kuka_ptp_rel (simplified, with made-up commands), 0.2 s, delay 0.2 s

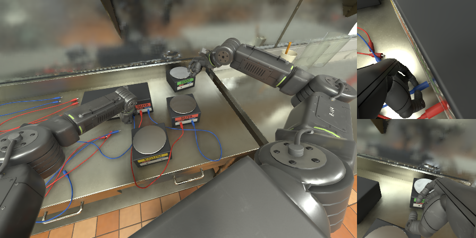R joints 56 79 -51 104 77 -49 56, 561 -357 211, 21 50 -84, 94 -34 3, 10, tips 15 24 90, 15 56 91, 6 37 63, -8 34 55, -18 33 50. L joints 81 -1 -103 57 70 -71 152, 617 -57 25, 23 -51 -83, -20 -86 47, 2, tips 13 -28 90, 15 -49 93, 6 -37 53, -9 -36 47, -19 -35 43. Torso joints 788. Base. Head -30 51. Camera 120 -41 552, 54 -32 -78, -51 -86 0

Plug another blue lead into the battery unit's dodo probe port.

R: PTP_REL {A1 0.00, A2 -0.03, A3 -0.01, A4 -0.07, A5 0.03, A6 0.01, A7 -0.06}
R: GRIP(10.3)
L: PTP_REL {A1 -0.04, A2 0.26, A3 -0.01, A4 1.09, A5 -0.34, A6 -0.26, A7 0.85}
L: GRIP(6.4)
L: SET_thumb({thumb_x 0.1, thumb_y -0.9, thumb_z 0.0})
